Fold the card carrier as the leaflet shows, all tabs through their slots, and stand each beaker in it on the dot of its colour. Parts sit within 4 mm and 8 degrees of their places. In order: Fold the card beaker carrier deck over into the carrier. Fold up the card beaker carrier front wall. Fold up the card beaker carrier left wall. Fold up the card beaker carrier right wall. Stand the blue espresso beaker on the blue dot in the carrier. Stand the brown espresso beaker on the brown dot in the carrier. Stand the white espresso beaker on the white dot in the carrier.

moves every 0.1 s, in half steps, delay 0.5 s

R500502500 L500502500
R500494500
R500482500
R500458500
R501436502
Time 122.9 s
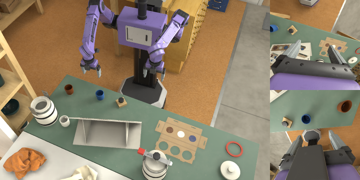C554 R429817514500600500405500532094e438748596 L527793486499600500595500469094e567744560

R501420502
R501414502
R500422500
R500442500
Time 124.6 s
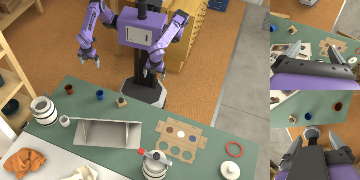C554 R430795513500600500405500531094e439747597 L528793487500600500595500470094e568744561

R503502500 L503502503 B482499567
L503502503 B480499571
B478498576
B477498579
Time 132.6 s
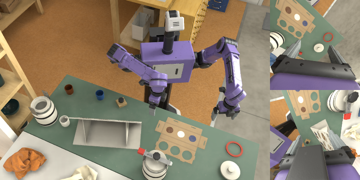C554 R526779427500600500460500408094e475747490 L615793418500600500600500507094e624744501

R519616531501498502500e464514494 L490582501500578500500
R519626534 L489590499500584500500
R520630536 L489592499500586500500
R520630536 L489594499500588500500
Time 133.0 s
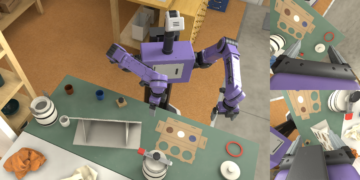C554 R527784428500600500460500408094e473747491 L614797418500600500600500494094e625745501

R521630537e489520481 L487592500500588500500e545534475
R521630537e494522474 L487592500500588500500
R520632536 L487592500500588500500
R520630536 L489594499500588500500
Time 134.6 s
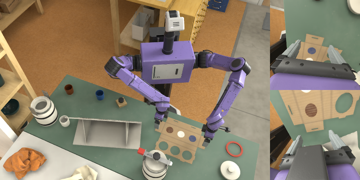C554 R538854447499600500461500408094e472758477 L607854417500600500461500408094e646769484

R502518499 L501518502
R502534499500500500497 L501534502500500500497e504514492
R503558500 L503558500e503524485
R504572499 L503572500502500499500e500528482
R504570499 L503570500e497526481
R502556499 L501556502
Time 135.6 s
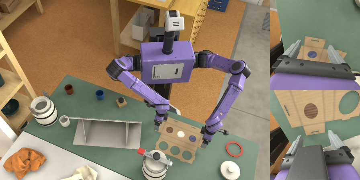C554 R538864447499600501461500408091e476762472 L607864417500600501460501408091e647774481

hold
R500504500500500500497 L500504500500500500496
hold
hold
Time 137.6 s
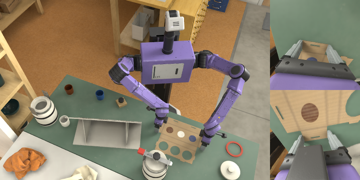C554 R538870447500600500460500408083e478763471 L607870417500600500460500408083e646776479

R506488498524500556500e614536492
R506490498518498543500
R504496499511498525500 L501504502502500499500
R500504500499498498500 L500500500496500485500
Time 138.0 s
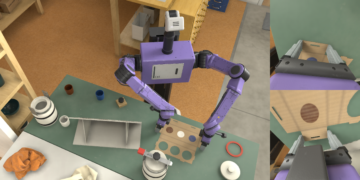C554 R538868447477597511460501408083e491765469 L607870417501600499460500408083e646776480

R496510501486498475511 L498494501488500468500
R493514501477498454500 L496488501477500448500
R493516501473500444500 L493484504473502437500
R496516501474500441500e374472512 L493484504469502429500e357448493
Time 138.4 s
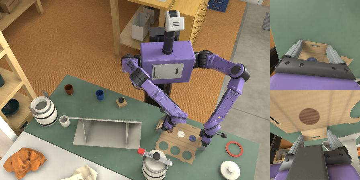C554 R539866447451584522459501409083e507771468 L607870417500600499460500408083e646776480

R498512501477500446500 L494484502470502431500
R501494502485498460500 L496488501476500447500
R503474500492500478500 L497494500487500469500
R503448500495500491500 L502504499501500502500
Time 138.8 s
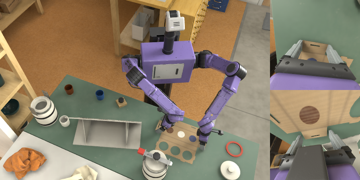C554 R538868447470595512460499409094e495765468 L607868417526596489460500408083e633768478

R503432500498500494500 L507510499515500530511
R503434500499500496500 L509516498524500553500
R503448500499500496500 L507520499529500565500
R500470500 L503522497529500568500e642552510
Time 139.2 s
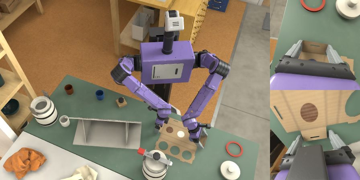C554 R538868447495600502460500408094e481763470 L606866418554580476460500408083e615763477

R500488500 L503518497527500563500e624560510
L502512499522500547500e587552510
L502504499513500531500
L500502500506500516500
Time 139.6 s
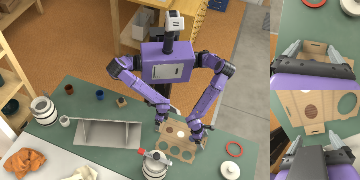C554 R538856447500600500460500408094e473758476 L607868418534593486460501408094e628766478

L498500501502500506476
hold
L500502500500500500500
hold
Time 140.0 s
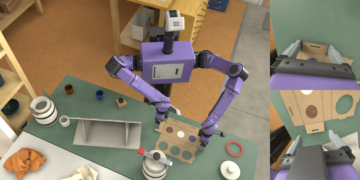C554 R539854447500600500460500408094e473757477 L607870417503600499460501408094e645775479

hold
hold
hold
hold
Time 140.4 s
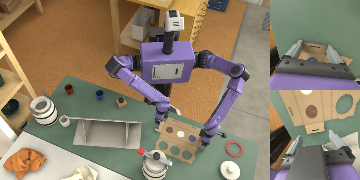C554 R538854447500600500460500408094e473757477 L607869417501600500460500408083e646776480

L498504501
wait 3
L498498501513498494500
L498492501528498487500
L496484498547498478500
L495480494557500475500
L494478492563500473500
L492480491560500472500
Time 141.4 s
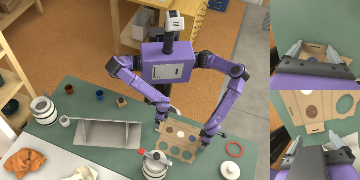C554 R538854447500600500460500408094e473757477 L607869417500600500460500408083e646776479

L494488492547500478500
L496496495527500485500
L501510504494500500500
L505520509466500513500
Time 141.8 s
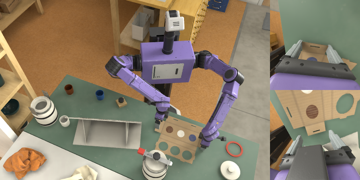C554 R538854447500600500460500408094e473757477 L607866417512595528463530412083e630782470

L508532512443500525500e623408553
L511538509428502532500e644416574
L509532508418502536500e647432590
L504512507416502537500e638448603
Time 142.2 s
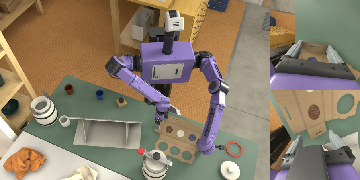C554 R538854447500600500460500408094e473757477 L606863416521584550467554423083e617792465

L501490507416502537500e622460609
L499472508416502537500e604468613
L500474513422502535500e577472603
L499480517432504531500e581510592
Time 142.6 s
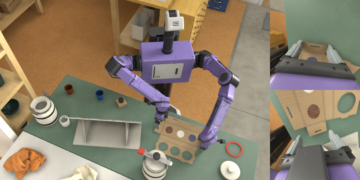C554 R538854447500600500460500408094e473757477 L607867417508598516462518409083e641776476

L497484518442504528500e598566585
L499490514454502523500e602602576
L502496509466500519500e577602560
Re496502498 L503506500492500506500e523530517
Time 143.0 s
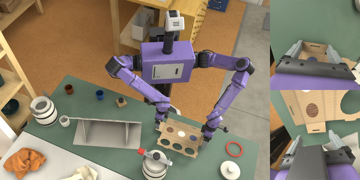C554 R538854447500600500460500408094e473758477 L608865418488593465464463414083e659770495

L499518493523500491500e455440465
L498524486546498477500e408392429
L500530482556496471500e407426419
L500532482561496469500e423480416
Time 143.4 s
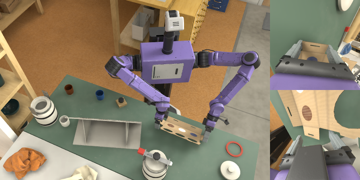C554 R539854447500600500460500408094e473757477 L607861421473573437470431433083e675783508

L498534486565498471500e424506410
L495532488563500473500
L492530494557502475500
L492522496540500482500
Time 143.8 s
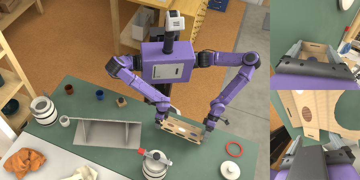C554 R538854447500600500460500408094e472758477 L607863420478583449467444424083e664772499

L494516500522500489511
hold
hold
hold
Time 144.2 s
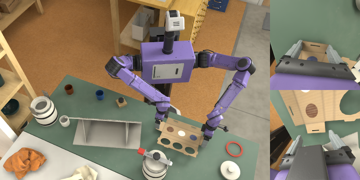C554 R539854447500600500460500408094e472758477 L607868418494599486461485409083e651774484

hold
hold
hold
hold
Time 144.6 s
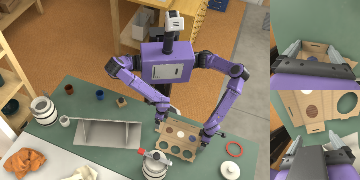C554 R538854447500600500460500408094e472758477 L606870418500600501460501408094e646775479

hold
hold
L502502499
hold
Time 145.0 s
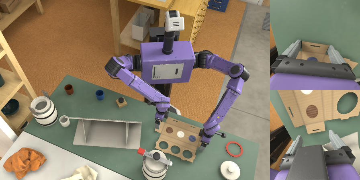C554 R538854447500600500460500408094e472758477 L606870418501600500460500408094e646775480

L502502499
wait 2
R502506499499500496500 L500490500
R503510497495500488490 L497476500
R506518495490500479500 L487460498
R508524494487500472492 L471456496
R509528492484500466500 L444462490
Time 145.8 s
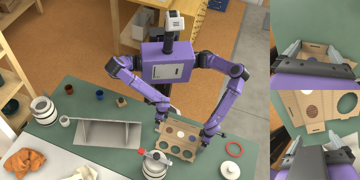C554 R538854447500600500460500408094e472758477 L607870418501600500460500408094e646775480

R511528491483498462492 L420476486
R511528488482498460500 L401490482e434502469
R512526490482498457490 L391500480500498500500e426510466
R511524491482500460500 L385502479
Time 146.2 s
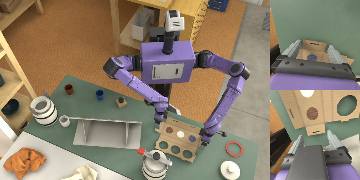C554 R540857446510599496460500408076e468760477 L605864417501600500460500408094e645773481

R510522494483500462500e460524505 L384502481
R509518495487500469500 L384502481
R506514498492498478500 L385504479
R503510497 L394508480
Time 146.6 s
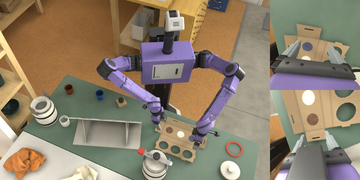C554 R542861444534593486461500408058e459764478 L589860414501600500461501408094e634772476

L407510480
R501504502499500498500 L433512486
L458514491
L482510494
